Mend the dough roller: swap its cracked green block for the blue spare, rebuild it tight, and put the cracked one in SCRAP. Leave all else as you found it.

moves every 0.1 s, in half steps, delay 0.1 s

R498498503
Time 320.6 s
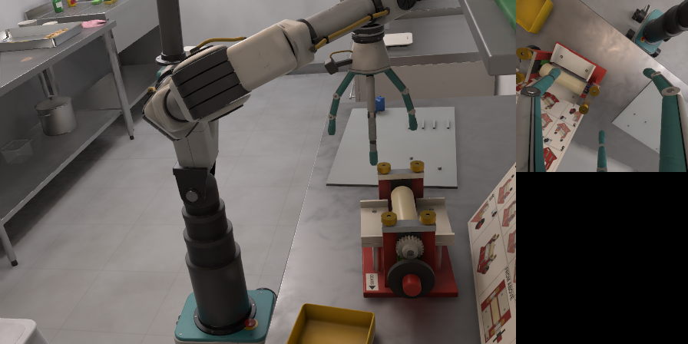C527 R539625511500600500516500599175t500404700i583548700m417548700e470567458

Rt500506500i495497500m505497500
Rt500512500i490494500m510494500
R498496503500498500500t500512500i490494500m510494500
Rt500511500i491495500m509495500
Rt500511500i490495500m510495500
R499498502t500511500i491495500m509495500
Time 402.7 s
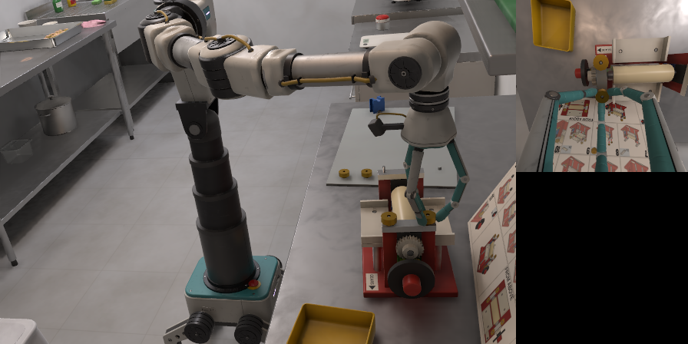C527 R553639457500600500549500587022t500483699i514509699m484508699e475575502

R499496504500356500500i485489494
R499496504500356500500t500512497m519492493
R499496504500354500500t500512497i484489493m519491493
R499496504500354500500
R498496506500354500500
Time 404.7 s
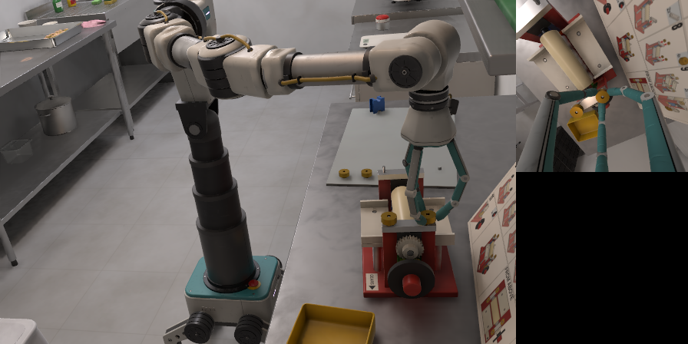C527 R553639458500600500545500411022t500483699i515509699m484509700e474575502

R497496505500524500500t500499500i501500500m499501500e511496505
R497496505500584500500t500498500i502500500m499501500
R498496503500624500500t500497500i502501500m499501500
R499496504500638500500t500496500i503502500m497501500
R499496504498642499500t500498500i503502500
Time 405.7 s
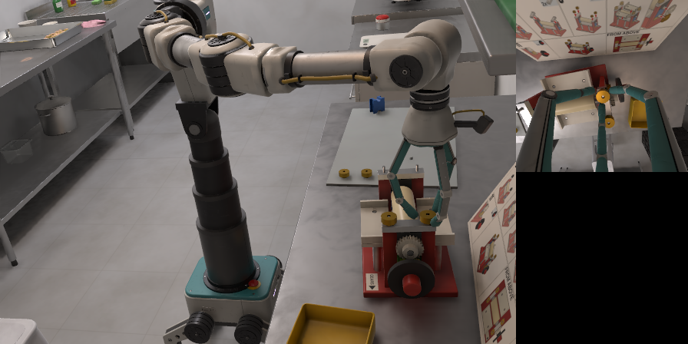C527 R553639458500600500417500444034t500477699i520512699m480511700e475574502

R496496502498644499500
R496496502497644501500
R496496502499644502500
R496496502500646500500
R498496503500646500500
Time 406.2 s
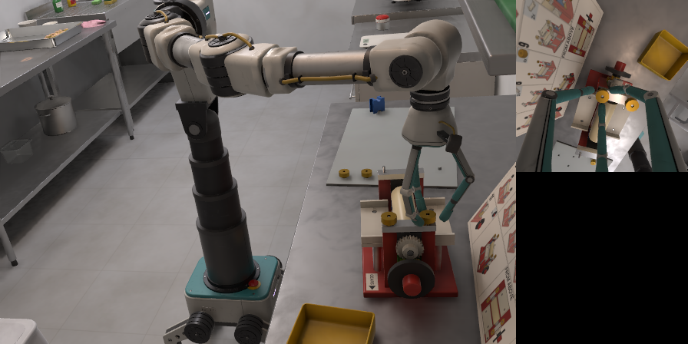C527 R553639457500600500410500544035t500476700i520512699m480511700e475574502

R496496502498644499500
R495496504500644500500
R495498504500644500500
R495498504500644500500
R495498504499644502500
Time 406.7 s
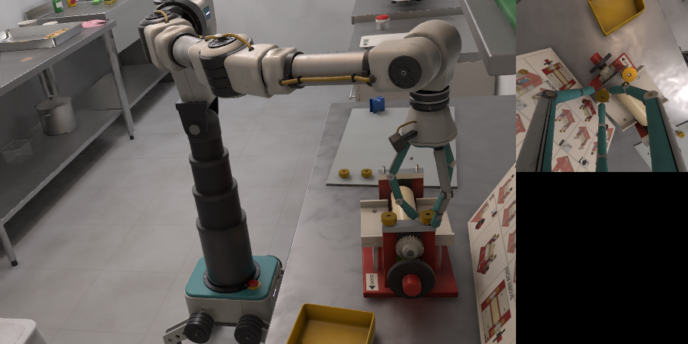C527 R553639457500600500493500600035t500476700i520512699m480511700e475574502

R494496506499644502500
R494496506500644500500
R494496506498644499500
R495496504498644499500
R497496505500646500500
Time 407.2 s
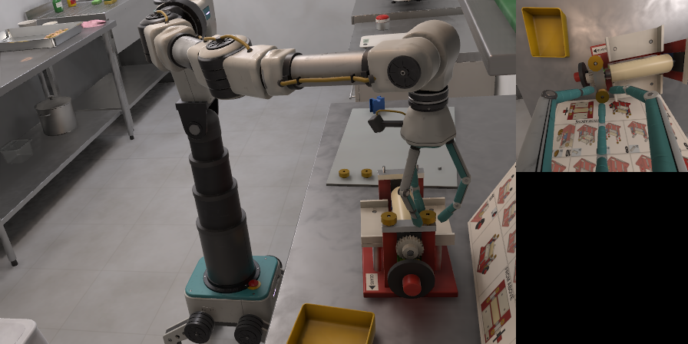C527 R553639457500600500583500556035t500476700i520512699m480511700e474575502

R497496505500638500500t500504500i498499500m503498500
R496498507500600500500t500506500i496498500m505497500
R497496505500558500500t500506500i496498500m505497500
R497496505t500506500i496498500m505497500
Rt500506500i500499500m501500499
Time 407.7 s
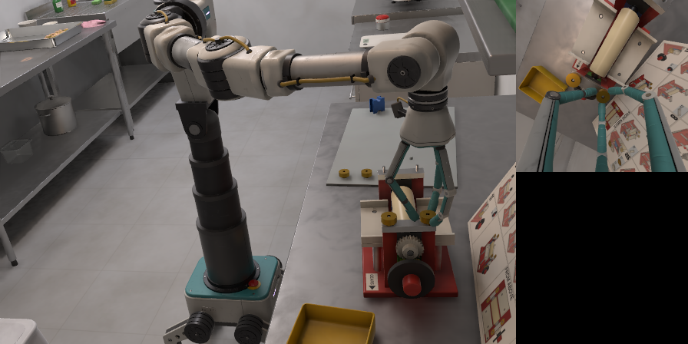C527 R552639457500600500599500484025t500482700i517510700m483509700e474575502

Rt500501500i499499500m503499499
Rt500507497i491495497m511494496
Rt500513495i483491494m519489493
Rt500517493i478488491m523486490
Rt500514495i481490493m519489492
R498496506500492500500t500510496i485492494m516491494
R498496506500454500500t500510497
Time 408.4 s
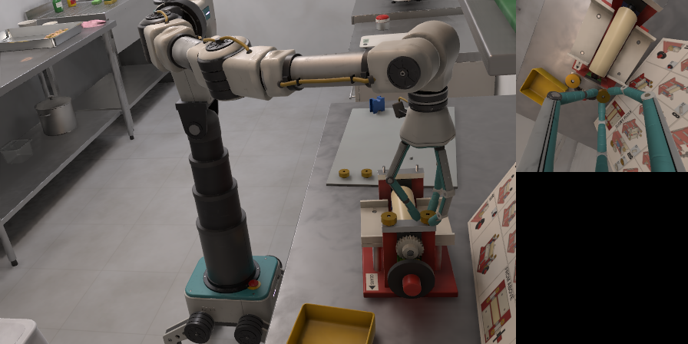C527 R552639457500600500599500484021t500485699i516509699m485508699e474575502

R498496503500408500500
R498494503500376500500i486492495m517493494
R498494503500362500500
R498494503500358500500i486491495m518495494
R498494503500356500500
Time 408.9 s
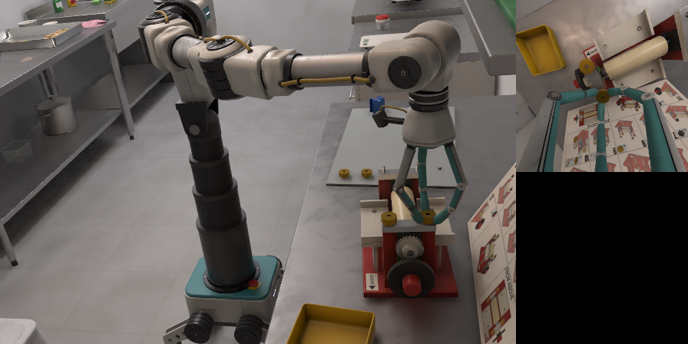C527 R553639457500600500586500551021t500485699i515510699m484507699e474575502

R499496504500354500500
R498496506500354500500
R498494506500356500500
R498494506500356500500t500512496i485490494m519494494
R498494506500356500500t500514495i483489493m521493493
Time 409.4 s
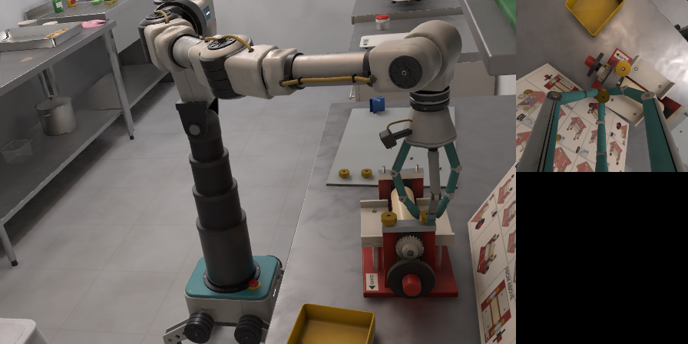C527 R553639457500600500499500600021t500485699i516509699m485508699e475575502

R497496508500354500500t500515495i481488492m523492492
R496494507500354500500t500516494i479487491m524491491
R496494507500356500500m523491491e509494504
R496494507500356500500i479488492
R496494507500356500500
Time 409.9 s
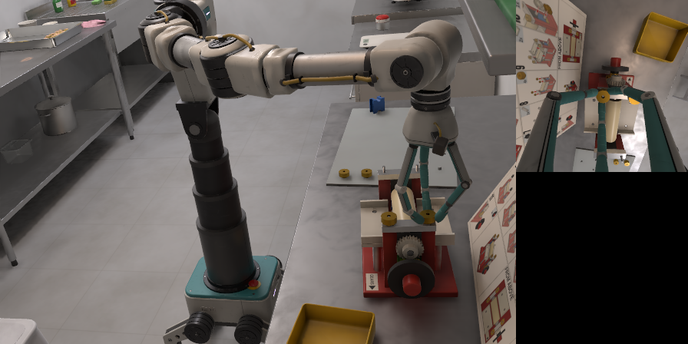C527 R554639457500600500413500549021t500485699i516509699m485508699e475574502

R494494506500356500500
R494494506500356500500
R495494504500356500500t500513496i481489493m520493493
R495494504500356500500t500514495i479488492m522492492
R495494504500356500500t500515495i479488491m523491491
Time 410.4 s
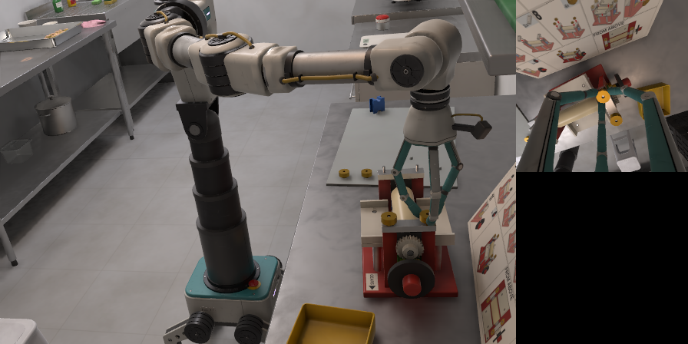C527 R553639458500600500414500449021t500485699i516509699m485508699e474574502

R495494504501356498500
R495494504501354498500
R495494504500354500500
R496494502500354500500
R496494502500364500500t500511497i484490494m518494494
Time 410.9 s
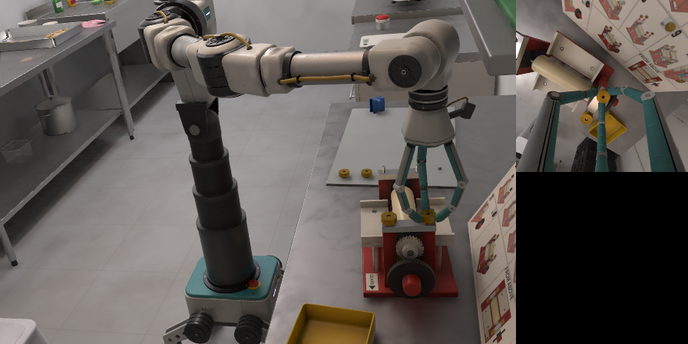C527 R553639458500600500501500400021t500485699i516509699m485508699e474574502

R496494502500400500500t500504499i494497498m506498498
R498494503500450500500t500499500i500501500m499500500
R498494503500522500500i501501500m499501500
R499496504500584500500t500499500i502501500m499501500
R498496506500624500500t500499500i502501500m499502500
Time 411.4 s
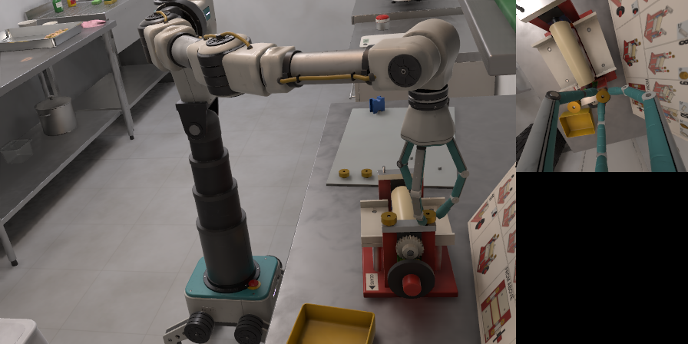C527 R553639458500600500542500409025t500483699i517510699m483509700e474574502

R498498506500638500500t500495500i504502500m496503500
R499498504500642500500t500494500i502501500
R499498504498644499500
R499496504498644499500
R498496503500644500500
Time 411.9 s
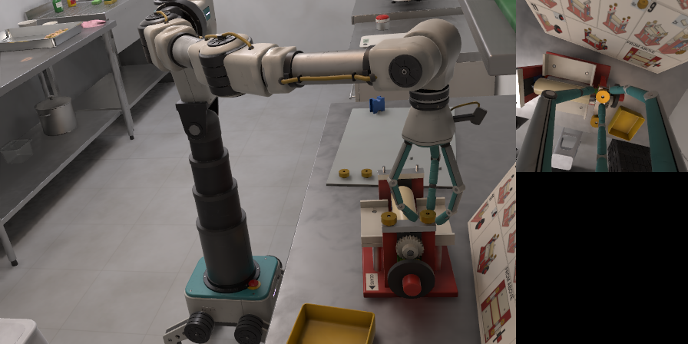C527 R553639458500600500447500415035t500476699i521512699m479512700e475574502

R498496503500644500500
R498496503500646500500
R498496503499646502500
R496496502499644502500
R496496502499644502500
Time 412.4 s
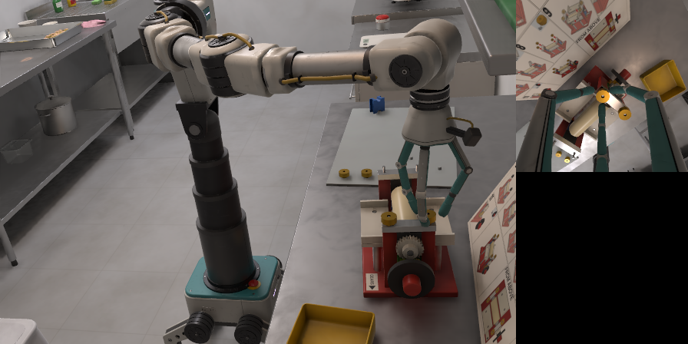C527 R553639458500600500400500504035t500476699i521512699m479512700e475574502

R498498503498644499500
R498496503498644499500
R496496502498644499500
R495496504500644500500
R495498504500644500500
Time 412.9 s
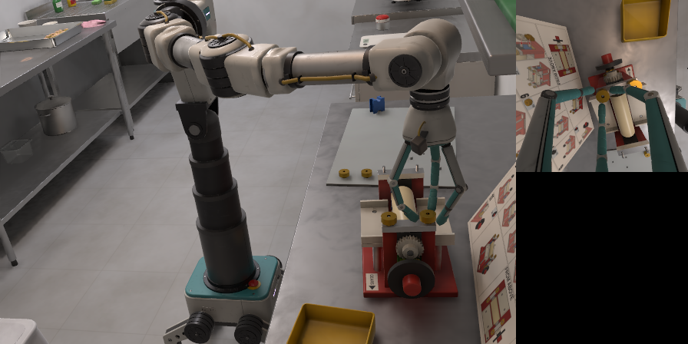C527 R553639457500600500453500588035t500476699i521512699m479512700e475574502

R495498504500644500500
R495496504500644500500
R495496504500646500500e509494504
R495496504500646500500
R497496505500644500500
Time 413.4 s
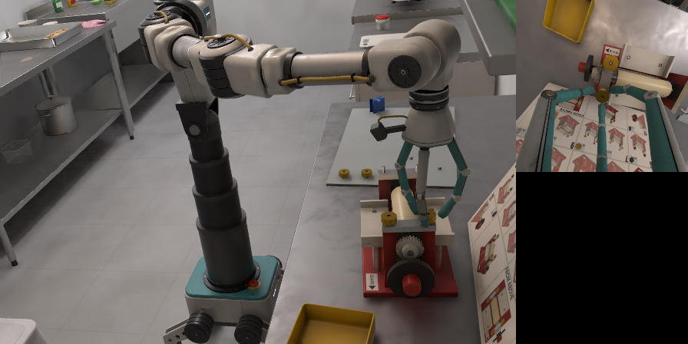C527 R553639457500600500562500579035t500476699i521512699m479512700e474574502

R496496507500644500500
R496498507500644500500
R496498507500638500500t500502500i498499500m503498500
R497496505500600500500t500505500i496498500m505497500
R497496505500558500500i496498500m505497500
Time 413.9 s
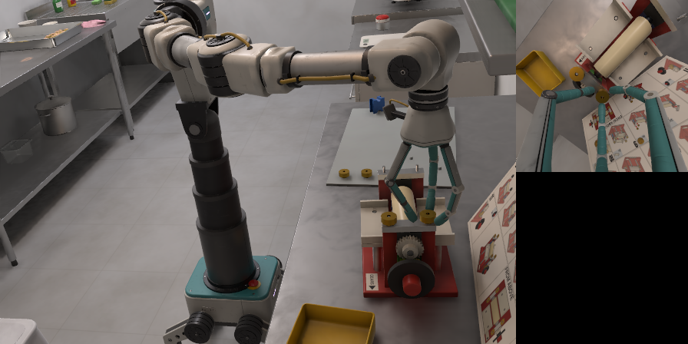C527 R553639458500600500600500499032t500477699i519511699m481511700e474574502

Rt500505500i496498500m505497500
Rt500505500i496497500m501500499
Rt500505500i496497500
Rt500503499i495497498m507495497
Rt500507497i489494496m515490495
Rt500510496i485491494m518488494
R497496505500474500500m517490494
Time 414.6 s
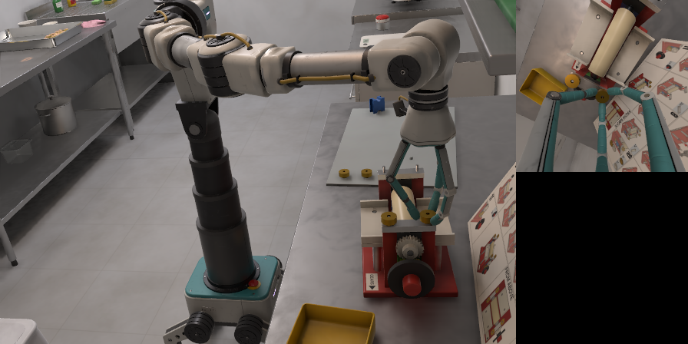C527 R553639458500600500599500483023t500484699i515509699m484509699e474574502

R497496505500430500500
R498496503500390500500
R498496503500368500500
R498496503500360500500
R498496503500356500500
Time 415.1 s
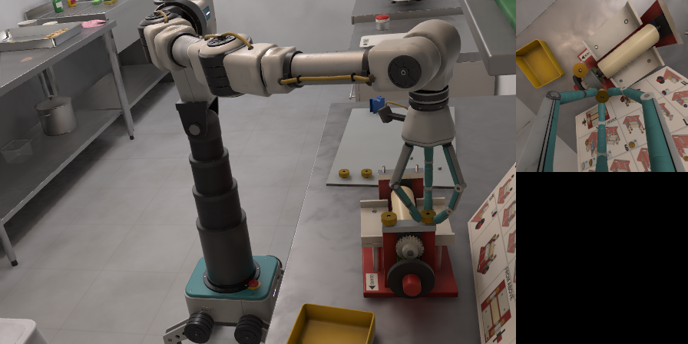C527 R553639457500600500594500533022t500484699i515509699m484509699e474574502

R498496503500354500500
R498496503500354500500
R499496504500356500500m517492495
R499496504500356500500
R499496504501356498500
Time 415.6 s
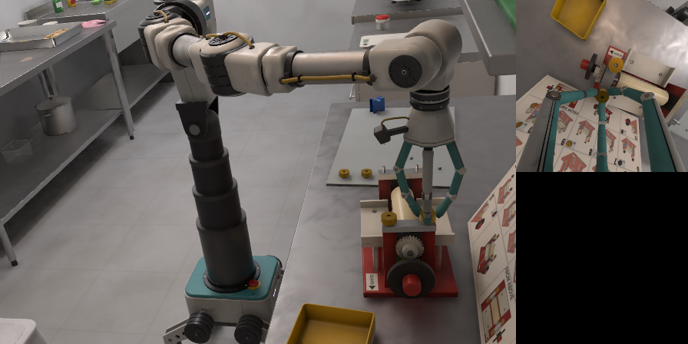C527 R553639457499600500509500600022t500484699i515509699m484509700e475574503

R499496504501354498500
R499496504501356498500
R498496506498356499500
R498496506498356499500
R498496506500354500500t500511497i484490494m517491494
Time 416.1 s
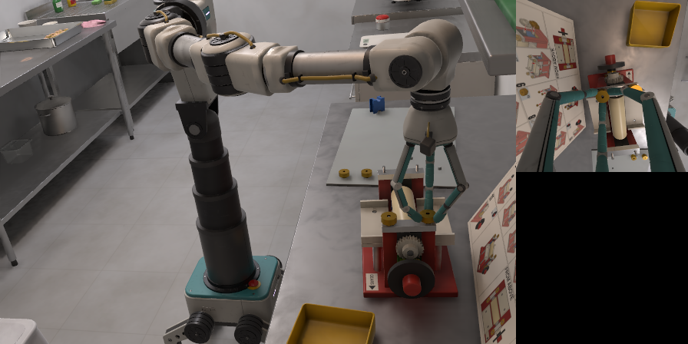C527 R553639457500600500419500558022t500484699i515509699m485510700e475574502

R498496506500354500500t500510497i485491494m516491494
R498496506500356500500
R498494506501356498500
R497494508501356498500
R497496508500354500500
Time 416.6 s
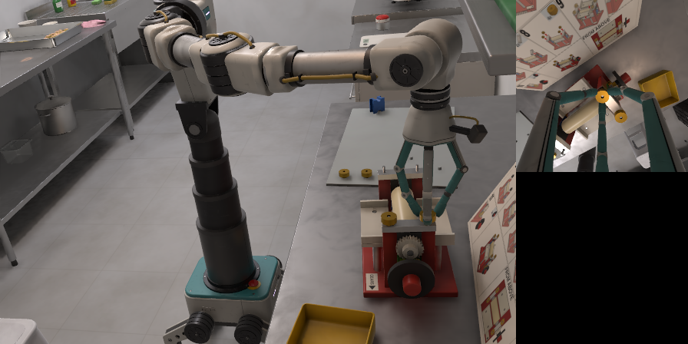C527 R553639458500600500409500458022t500484699i515509699m484509700e475574502

R496496507500354500500i485490494m518491494
R496494507500356500500t500512496i482488493m520490493
R496494507500356500500t500514495i480487491m522488491
R497494505501356498500t500515495i479487491
R497494505501356498500t500514495m522487491
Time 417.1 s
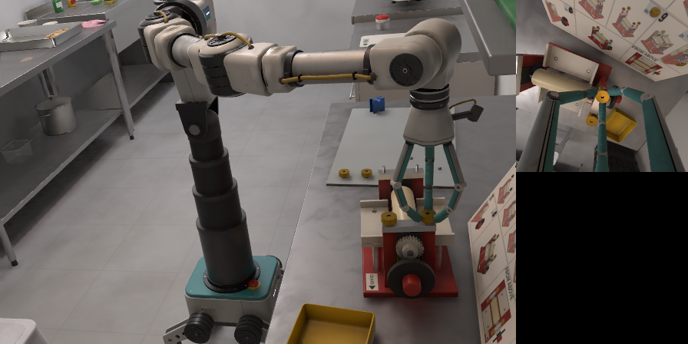C527 R553639458500600500480500402022t500484699i515509699m485510700e474574502

R497496505500380500500t500507498i490493496m511493496
R497496505500422500500t500501500i501500500m501500500
R497496505500486500500t500499500i502500500m500501500
R497496505500554500500t500499500i502500500m500501500
R497496505500606500500t500498500i502500500m499501500
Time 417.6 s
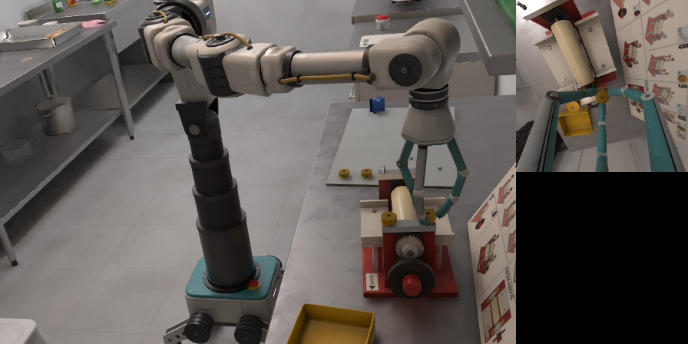C527 R553639458500600500547500412025t500483699i516511699m482511700e474574502

R497496505500634500500t500497500i502501500m498501500
R499496504500642500500t500495500i503502500m496501499
R498498503500644500500i503501500m497501499
R498498503500644500500
R498498503500644500500t500499500
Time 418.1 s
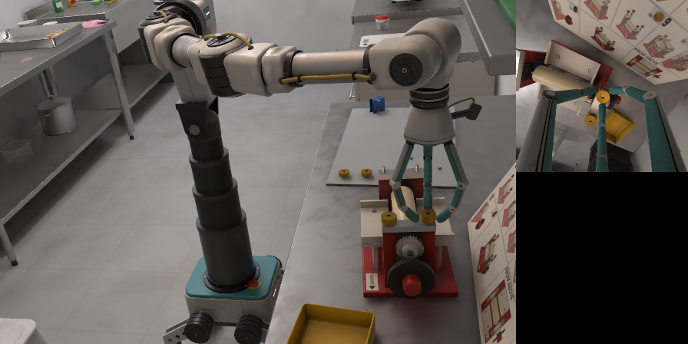C527 R553639458500600500456500410034t500477699i520512699m479512699e475574502

R498496503498644499500
R499496502497644501500m500499500
R499496502499644502500
R498498503500644500500
R498498503500644500500
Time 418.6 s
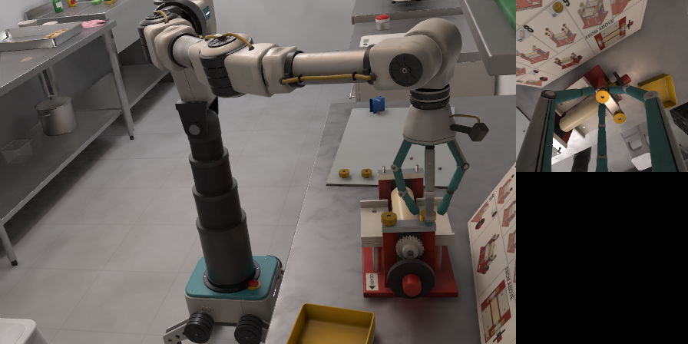C527 R553639457500600500400500493035t500477699i520512699m479512699e476574503

R496498502498644499500
R494496501500646500500
R496496502500646500500
R495496504500644500500e509494504
R495498504499644502500
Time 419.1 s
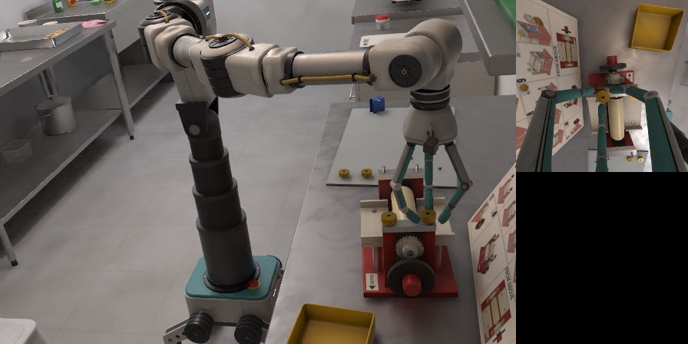C527 R553639457500600500444500583035t500477699i520512699m479512699e475574503

R495496504499644502500
R495496504500644500500
R497498505498644499500
R495498504498644499500
R495496504500644500500
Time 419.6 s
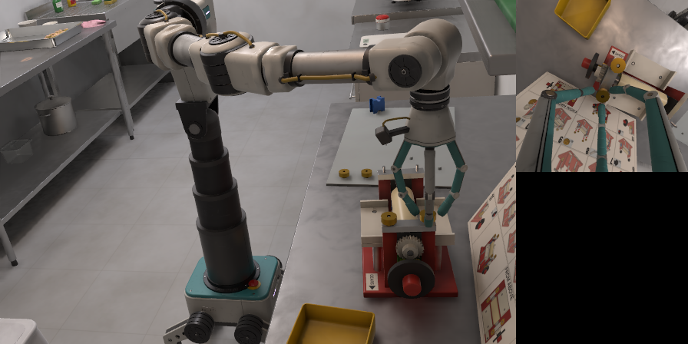C527 R553639457500600500534500594035t500477699i520512699m479512699e475574502

R495496504500644500500
R496496507500646500500
R496498507500644500500
R496496507500622500500t500504500i496498500m504498500
R497498505500578500500
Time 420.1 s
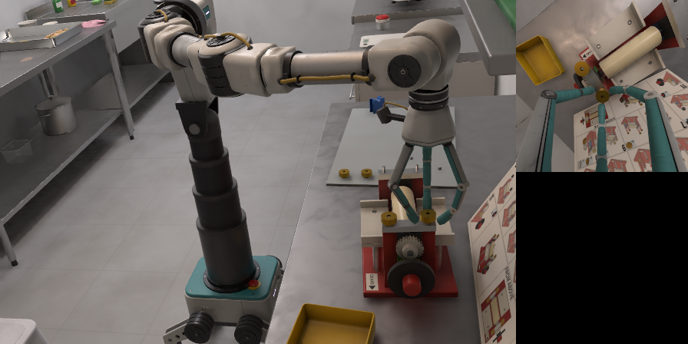C527 R553639457500600500600500508035t500477699i520512699m479512699e474574502

R497496505500538500500t500504500i496498500m504498500
Rt500504500i500499500m504498500
Rt500504500i501500500m504498500
Rt500504500m500501500
Rt500502499i494497498m504497498
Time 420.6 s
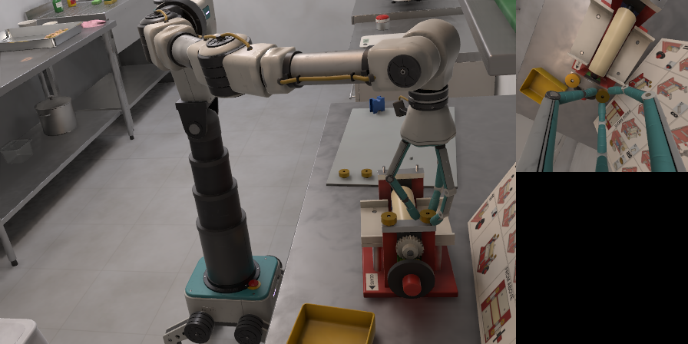C527 R553639457500600500599500483025t500484699i518510700m484510700e474574502

Rt500508497i486493495m512492495
R498498503500492500500t500510496i484491494m516490494
R498496503500454500500
R498496503500410500500i486492496
R498496503500376500500
R498496503500362500500
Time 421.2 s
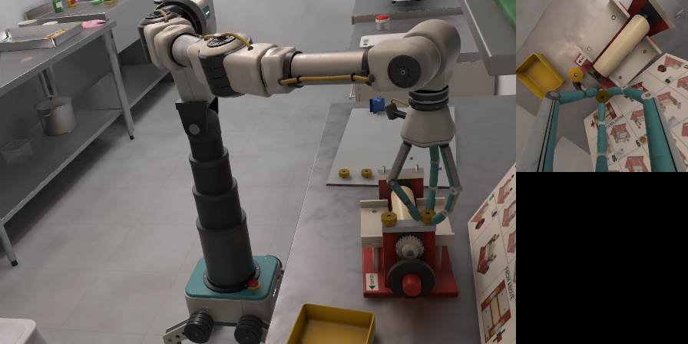C527 R553639457500600500597500523022t500484698i516509699m484508699e475574502

R499496502500356500500
R499496502500356500500
R499496502500356500500
R498496503500356500500t500510497i485492495
R499496504501354498500t500512496i483490493m518490493
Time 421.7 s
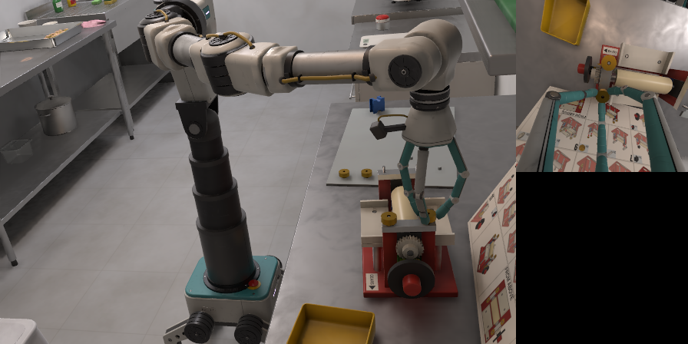C527 R553639457499600500530500596022t500484698i516509699m484509699e475574503

R499496504501354498500t500510497i485491495m516491495
R499496504501356498500t500509497i487492495m515492495
R499496504498356499500
R499496504498356499500m516492494
R498496506498354499500
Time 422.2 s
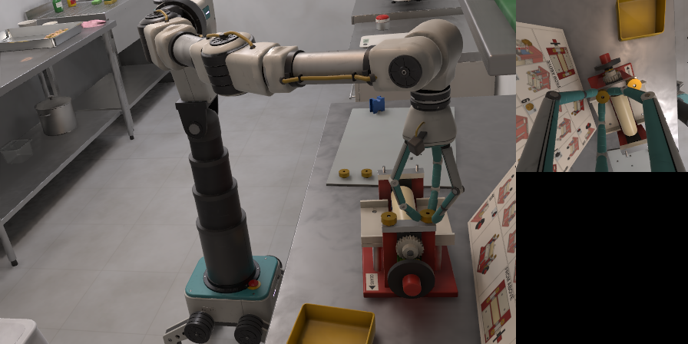C527 R553639457500600500440500580022t500485698i516509699m484508699e476574503

R498496506500356500500
R498496506500356500500
R498496506500356500500
R498496506500354500500
R496496507501354498500
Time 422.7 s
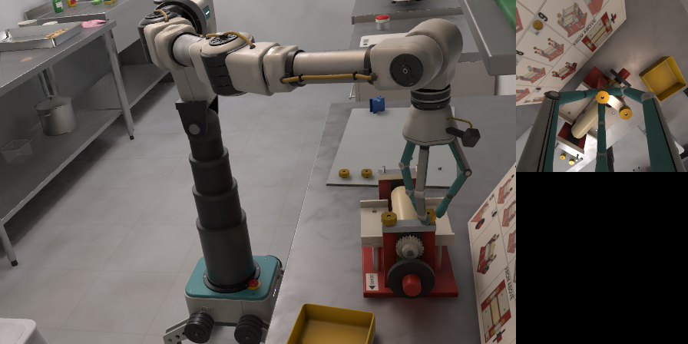C527 R553639457500600500402500478022t500485698i515509699m484508699e475574503

R496496507501356498500
R496496507500356500500
R495496504500356500500
R495496504500356500500
R495496504500356500500
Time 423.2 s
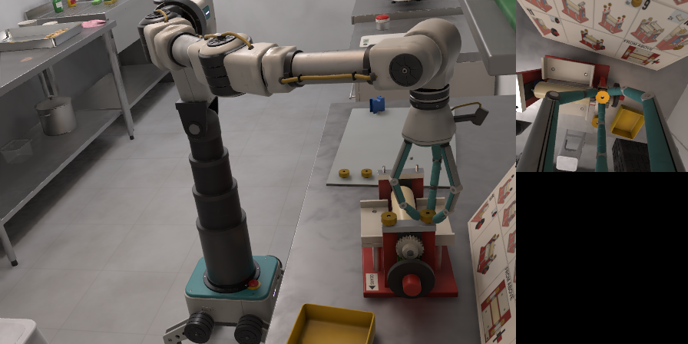C527 R553639458500600500460500408022t500484698i515509699m484508699e474574502

R495496504500356500500
R495496504500362500500t500507498i491494497m513495496
R495496504500398500500t500502499i497498499m504498499
R496496502500450500500t500499500i500501500m499500500
R498496503500522500500t500499500i501501500m499501500
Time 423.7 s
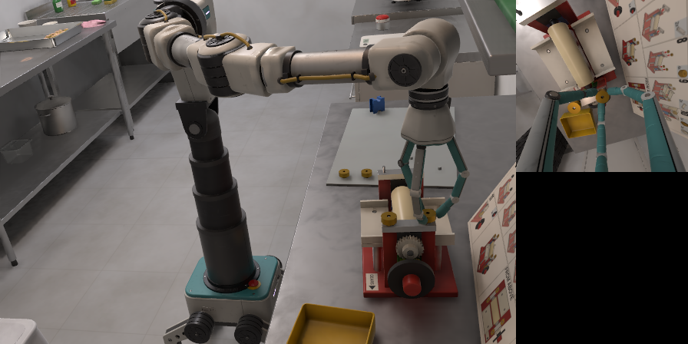C527 R553639458500600500549500413023t500483698i516509699m483508699e474574502

R498496503500582500500t500499500i501501500m499501500
R498496506500620500500t500498500i502501500m498502500
R498496506500634500500t500497500i502501500m497501500
R498496506500638500500m498501500
R499496504500640500500t500498500i501501500m499501500
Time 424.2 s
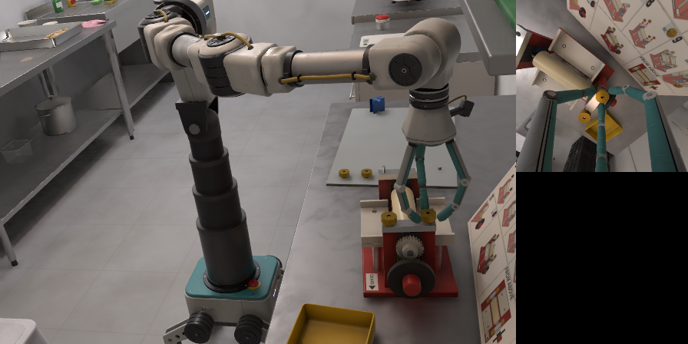C527 R553638458500600500478500403031t500479699i519511699m480510700e475574502

R498498503500640500500t500498501i501501500
R498498503500640500500t500498501m500501500
R498498503498640499500i501500500
R498496503497642501500t500499500
R498496503499642502500
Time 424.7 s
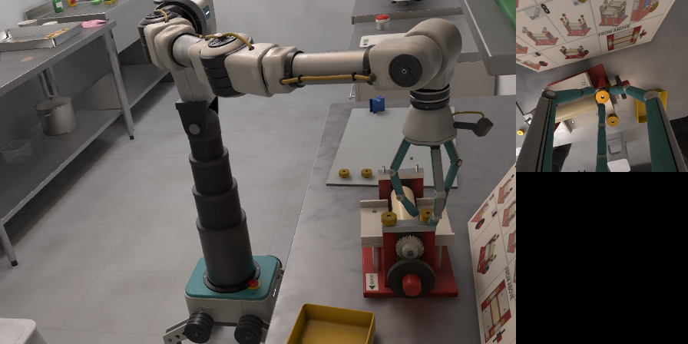C527 R553639458500600500409500458034t500477700i520512699m480511700e475574502

R498496503500642500500
R498496503500640500500
R496498502498640499500
R496496502500640500500
R496496502500640500500
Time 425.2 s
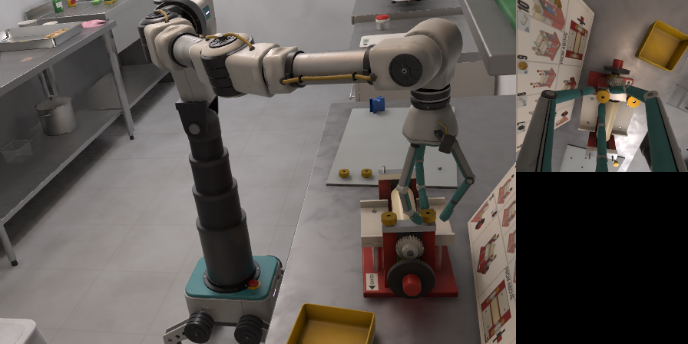C527 R553639457500600500417500556034t500476699i520512699m480511700e475574503

R495496504500640500500
R495496504499640502500
R495496504499640502500e508494506
R497496505500640500500
R497496505498642499500
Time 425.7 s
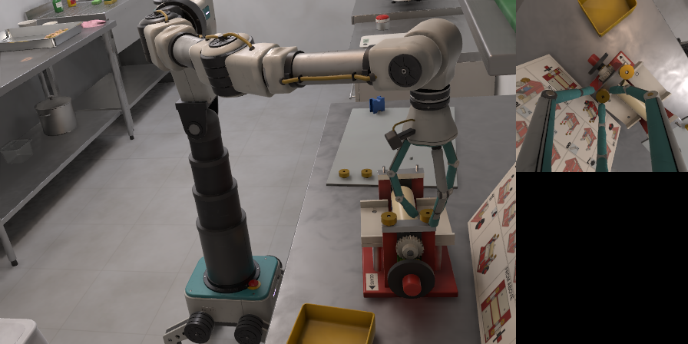C527 R553639457500600500503500600034t500476699i520512699m480511700e475574503

R495496504498634499500t500503500i498499500m503499500
R494498506500598500500t500505500i496498500m505498500
R497498505500556500500t500505500i496498500
Rt500505500i496498500m504497500
Rt500505500i496498500m504497500
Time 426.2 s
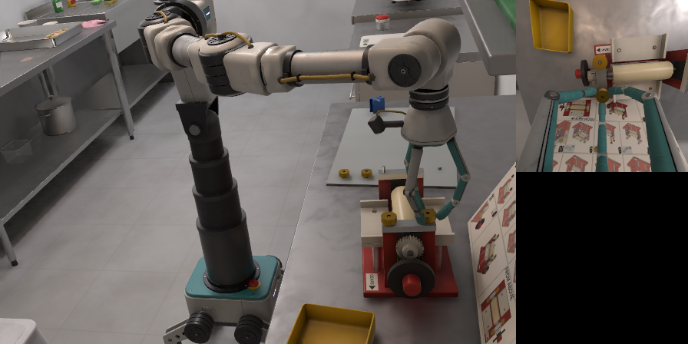C527 R553639457500600500570500571025t500482700i517510700m484510700e475574502

R497496505500502500500t500501499i498499499m502499499
Rt500507497i491495496m509495496
Rt500513495i483490493m517490493
Rt500516495i479488492m521488492
R497496505500476500500m520488492
R497494505500432500500
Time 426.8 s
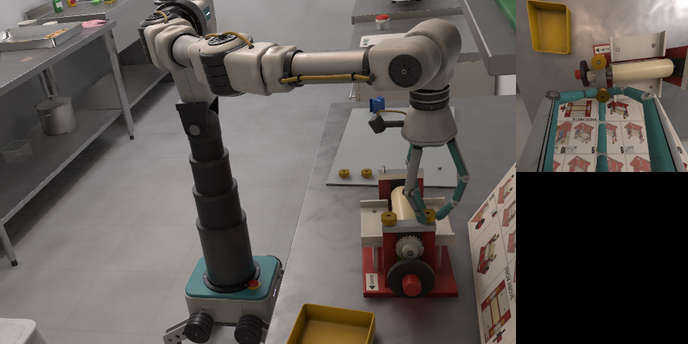C527 R553639457500600500571500571021t500484699i516509699m486508699e475574502

R498494503500390500500m520489492
R498494503500368500500m521491492
R499494504500360500500
R499494504500360500500
R498494506500358500500
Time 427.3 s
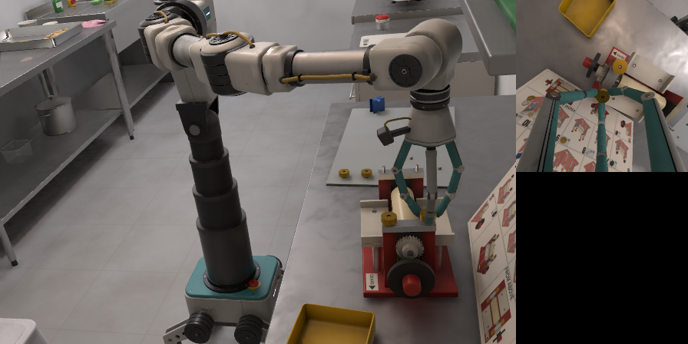C527 R553639457500600500508500600021t500484698i515510699m485508699e475574503

R498494506501358498500i481486492m522491492
R498496506501358498500
R497496505501358498500
R497494505500358500500
R497494505498358499500
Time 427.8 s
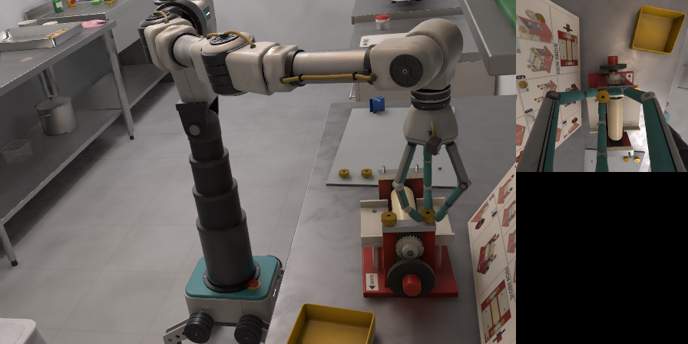C527 R553639457500600500414500550021t500485698i515509699m485508699e476574503

R497494505498358499500
R497494505500358500500
R497496505500358500500m523491491
R497496505500358500500
R497494505501358498500
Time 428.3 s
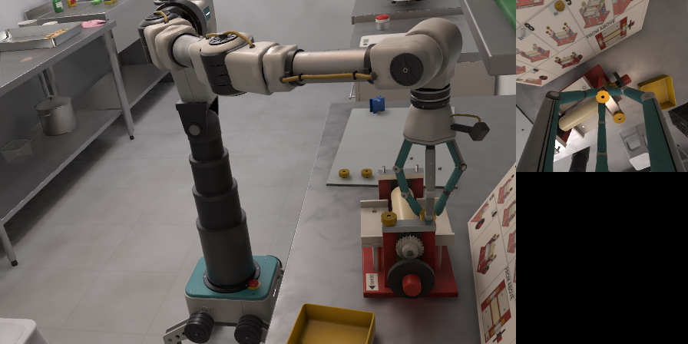C527 R553639458500600500408499461021t500485698i515510699m485508699e475574502

R497494505501358498500
R497494505500358500500
R497494505500358500500
R498494503500358500500
R498494503500358500500m523492491
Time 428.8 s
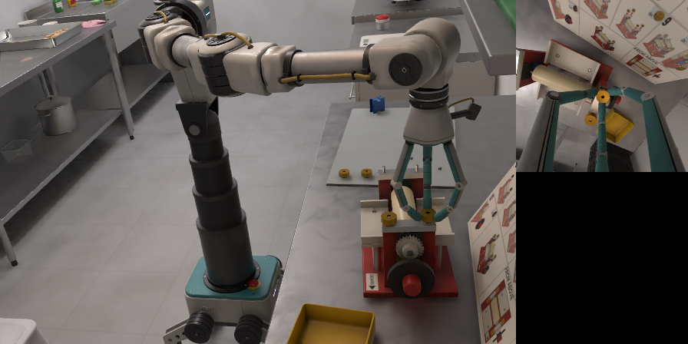C527 R553638458500600500485500401021t500484698i515509699m485508699e474574502

R498492503500382500500
R498490503500426500500
hold
R498492506
Ri478488491m521491492
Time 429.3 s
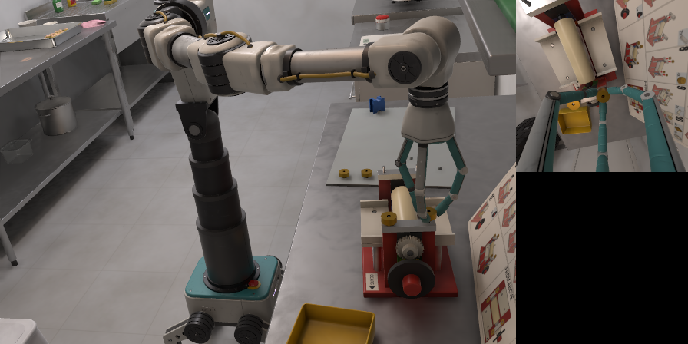C527 R553638458500600500555500416021t500484699i517508699m487510699e474573502

hold
hold
R497480505
R493466510500504500500
R482460527500510500500t500513496i478489491m520490492
